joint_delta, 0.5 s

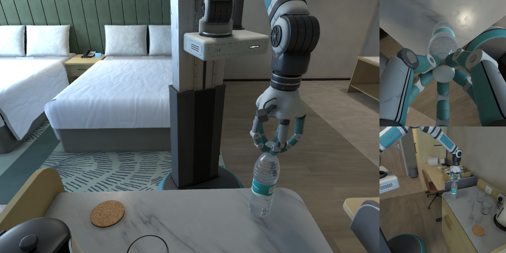R joints 17 47 81 0 51 -169, 683 -183 1039, 0 0 -100, -88 47 0, 25, tips 0 -19 146, 19 -6 146, 13 17 146, -12 17 146, -19 -6 146. Torso joints 839. Camera 1043 -572 1362, -79 37 -48, 42 91 0

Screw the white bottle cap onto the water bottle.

R500500500500499500485t500511495i482507489m489485490r512486490l517506491
